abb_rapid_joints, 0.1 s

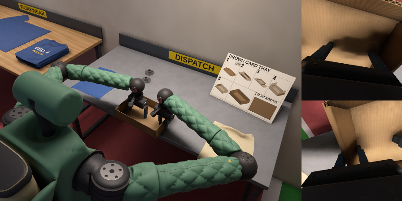R joints 77 44 -81 120 81 -94 77, 651 -121 27, 0 0 -100, 4 100 0, 32. L joints 79 38 -85 117 81 -92 76, 656 66 15, 0 0 -100, 5 100 0, 110. Torso joints 548. Base. Camera -215 -585 1054, 64 41 -65, 55 -83 2
T_ROB_R: MoveAbsJ [76.7,43.9,-81.0,119.7,80.9,-94.4,76.8], vmax, fine, tool0;
T_ROB_R: g_MoveTo 32.1;
T_ROB_L: MoveAbsJ [79.1,38.2,-85.3,117.1,80.9,-91.9,75.7], vmax, fine, tool0;
T_ROB_L: g_MoveTo 109.9;
Set_torso [547.7];
Set_base [0.0,0.0,0.0];

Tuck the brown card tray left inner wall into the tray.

T_ROB_R: MoveAbsJ [76.5,44.2,-81.0,119.7,80.9,-94.3,76.6], vmax, fine, tool0;
T_ROB_R: g_MoveTo 24.1;
T_ROB_L: MoveAbsJ [78.8,38.3,-85.6,117.0,80.5,-91.6,75.5], vmax, fine, tool0;
T_ROB_L: g_MoveTo 110.0;
